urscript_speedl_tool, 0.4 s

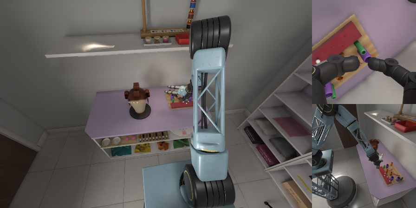R 199 762 763, -32 87 38, -81 -46 36, 12, tips 0 -19 158, 30 122 159, 0 17 160, -30 124 157. Base. Camera 939, 0 74 67, 100 0 0

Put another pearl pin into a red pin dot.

speedl(in_tool([-0.113, -0.155, 0.061, 0.38, 0.14, -0.83]), a=5)
rq_move(234)
set_thumb([0.000, 0.000, 0.000])
set_index([0.000, 0.000, 0.000])
set_middle([0.000, 0.000, 0.000])
set_ring([0.000, 0.000, 0.000])
set_base([0.000, 0.000, 0.000])
